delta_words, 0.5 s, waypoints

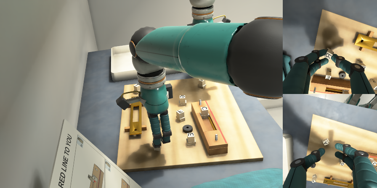R 141 423 858, 0 100 0, 32 0 -95, 24, tips 0 -21 146, 12 21 147, -12 20 146. L -14 467 584, 0 100 0, -24 0 97, 7, tips 0 11 145, 12 -15 147, -12 -10 145. Base. Camera 526, -6 51 86, 99 11 0

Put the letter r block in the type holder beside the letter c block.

R right 0t500500500i500501500m500500500 L right 76 up 43 away 43 tipnear 2 cw 39 tipleft 1 close 7t500496498i500508498m500500500 B500500500
